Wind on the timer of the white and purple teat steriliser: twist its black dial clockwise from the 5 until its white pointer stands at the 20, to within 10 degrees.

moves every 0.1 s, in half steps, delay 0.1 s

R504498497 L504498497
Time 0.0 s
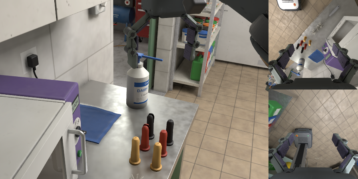C528 R647626496500600500593500538106e678576421 L514550375500600500407500462106e535509298

R504504497 L504504497
R504516497e498514502 L503516495e500514502
R502536498e498530502 L505536495e500536502
R502552498e498546502 L503554495e498556500
R502560500e498550502 L504562497e496564501
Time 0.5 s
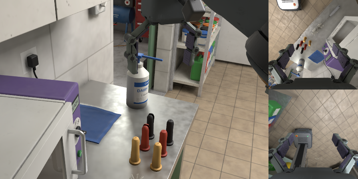C528 R647630496500600500593500538106e678579421 L514554375500600500407500462106e535512298

R502558500e498550502 L504558497e498558502
R504556499e498550502 L505554495e500554502
R504550497e498550502 L505550495e502546502
R504540497e498548502 L505542495e509530502
R504524497e498534502 Le511510502
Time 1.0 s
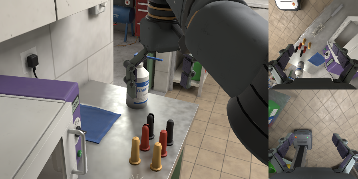C528 R647644496500600500593500538106e678593421 L514568375500600500407500462106e535527298

hold
hold
hold
R502498498
L504500497
hold
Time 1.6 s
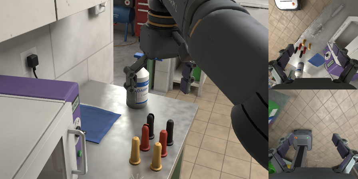C528 R647645496500600500593500538106e678595421 L514569375500600500407500462106e535527298

L498506502501506506460
L490520510503516514460
L478540521503530526460
L467560531503542536460
L457574541501552547460
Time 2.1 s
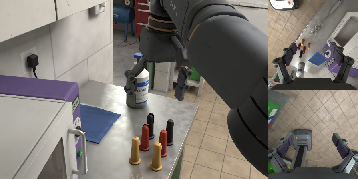C528 R647645496500600500593500538106e678595421 L512572377494600501405494470088e534530298

L451582549498560553471
L445586554496564560500
L446588558492564563500
L446588558491564565500
L449586559491562565500
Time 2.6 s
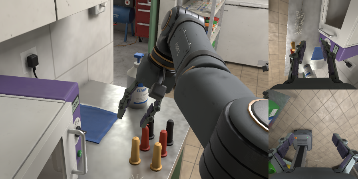C528 R647645496500600500593500538106e678595421 L500592389455589510412454514045e531538302

L453584560491560565500
L455582560491556565500
L459584559490554563500
L461584559488550564500
L462580556486544564500
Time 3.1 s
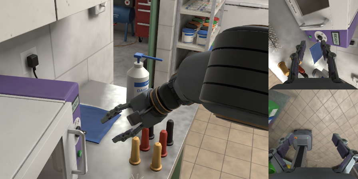C528 R647645496500600500593500538106e678595421 L489608400428564526451426545045e531527317

L464570554484538564500
L469558549485532558500
L473542540485524550500
L481526528489516537500
L491512514
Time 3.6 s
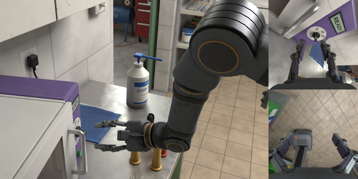C528 R647645497500600500593500538106e678595421 L480624412415530542503422562045e537533356

hold
R504498497 L502496500498500502500
hold
L502496500
L502496498500502500500
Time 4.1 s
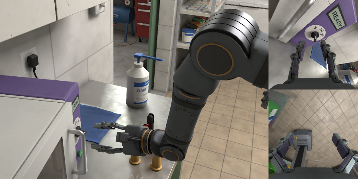C528 R647645496500600500593500538106e678595421 L479625413414526543509423564045e538535358

L512482489498510492500
L524464479497518486500
L533454473496524482500
L533456471499524484500
L525466473502522487500
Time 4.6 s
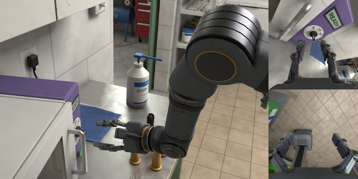C528 R647645497500600500593500538106e678595421 L482620410420533550509424565045e530531335

L522474479505518493500
L515480485507512496500
L514484489508510500500e511630371
L504490491511504502500e528660384
L504496497511502506500
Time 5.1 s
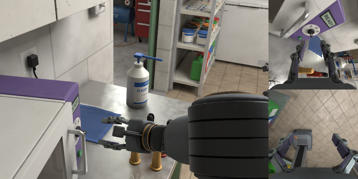C528 R647645496500600500593500538106e678595421 L485616407427536559511422562045e528547308

L496504503510498508500
L496512513508494509500
L491518518504488509500
L486524523500482510500
L477528527493476514500
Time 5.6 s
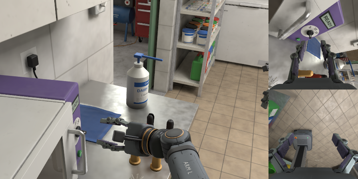C528 R647645496500600500593500538106e678595421 L483618409423529558513419558045e544593298

L471532530488472513500
L479526527489478508500
hold
hold
hold
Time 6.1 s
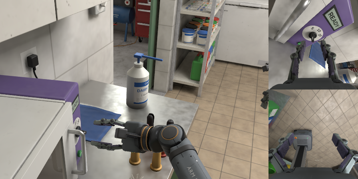C528 R647645497500600500593500538106e678595421 L479623414414527544509424564045e556611312

hold
hold
hold
hold
L504496497
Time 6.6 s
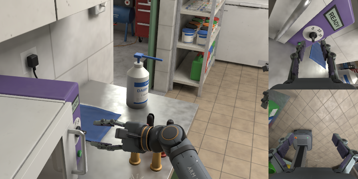C528 R647645496500600500593500538106e678595421 L479623414414527544509424564045e556611312

L505494497
hold
L504496497
hold
hold
L476506511500500502485
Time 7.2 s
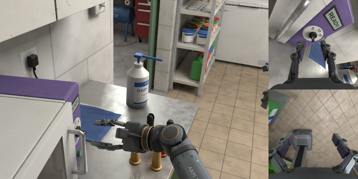C528 R647645496500600500593500538106e678595421 L479623414414527544509424564045e556611312

L453514522
L444516527
L454514524
L472506514
hold
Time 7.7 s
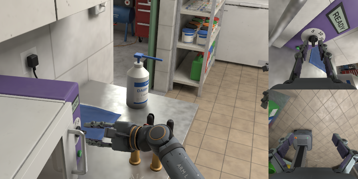C528 R647645497500600500593500538106e678595421 L470626418414526544510424564030e556612319

hold
hold
hold
hold
L502498500500498500470
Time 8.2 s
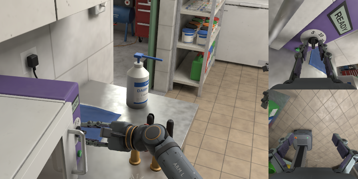C528 R647645496500600500593500538106e678595421 L469626419414526544510424564030e555611321

hold
hold
hold
hold
hold
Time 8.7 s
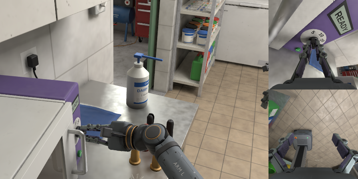C528 R647645496500600500593500538106e678595421 L469626419414526543509424564011e556612321

hold
hold
L504496499494500501500
L504496499482500504500
L502494500470500504500
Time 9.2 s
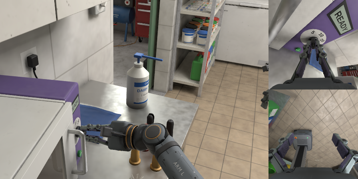C528 R647645496500600500593500538106e678595421 L469626419414527542509426566011e556612322

L502494502460500506500
L502494502456502507500
L502494502454502507500
L502494502454502507500
L502494502453500507500
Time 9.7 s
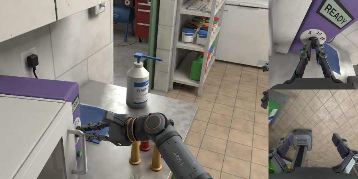C528 R647645497500600500593500538106e678595421 L469626419412535533512451586011e556612328

L502496502453500507500
L502496502454500507500
L502496502454500507500
L502496502454502507500
L502496502454502507500
